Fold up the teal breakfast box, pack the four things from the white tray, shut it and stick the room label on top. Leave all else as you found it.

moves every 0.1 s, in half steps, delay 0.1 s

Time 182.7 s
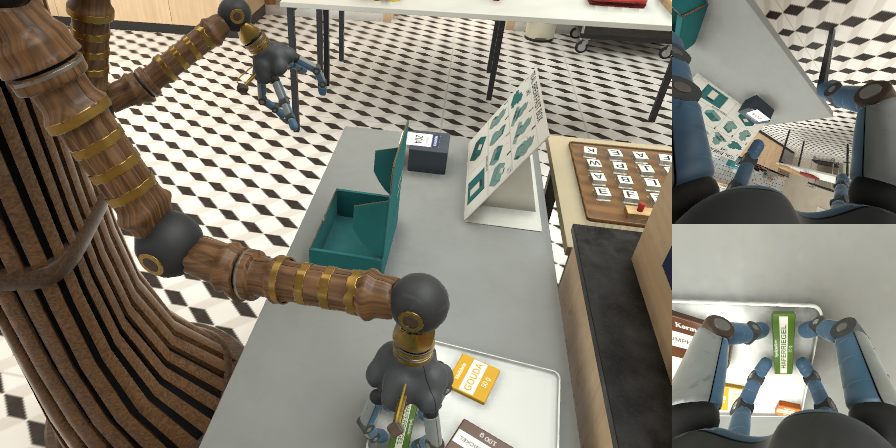C537 R529704380500600500453500588064t500458678i542500679m500541679r458500679e433639419 L477656595555583508417555510108t500571679i645500658m500443679r354500657e352641550

Lt500488500m500512500
R498498499 Lt500488500m500511500
Lt500488500m500505500
Rt500502500i497500500m500497500r503500500 Lt500488500m500504500
R498500499t500504500i495500500m500495500r505500500 Lt500488500
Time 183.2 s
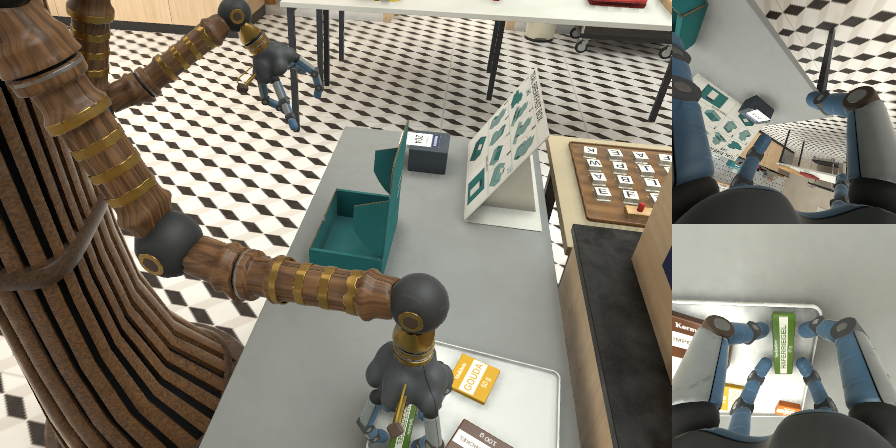C537 R529704380500600500453500588064t500458678i541500679m500541679r458500679e433639419 L477656595555583508417555510075t500551679i645500658m500457679r354500657e352641550

Ri495500500m500495500r505500500 Lt500497499m500507498r501500501
R498500499t500504501i495500500m500495500r505500500 Lt500488495i497500502m500522491r505500505
Rt500504501i495500500m500495500r505500500 Lt500497500i501500499m499500500r500499500
Rt500505500i495500500m500495500r505500500 Lt500490498i499500501m500509497r503500502
Rt500506500i494500500m500498500r501500500 Lt500505503i504500496m500488505r498500498
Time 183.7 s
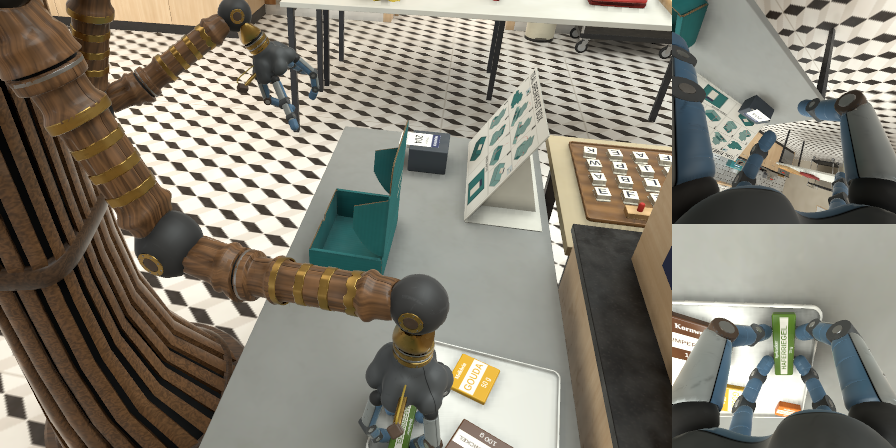C537 R529704379500600500453500588052t500464679i535500679m500535679r465500679e433639419 L477656595555583508417555510050t500539677i642500661m500469675r356500660e352641550

Rt500503499i497500499m500497499r503500499 Lt500502502i504500496
Rt500506497i492500496m500491496r509500496 Lt500504502
Rt500509495i487499493m499485493r515500493 Li505500496
Rt500510495i485498493m499484493r516501493
R499494502m498487494r514503494
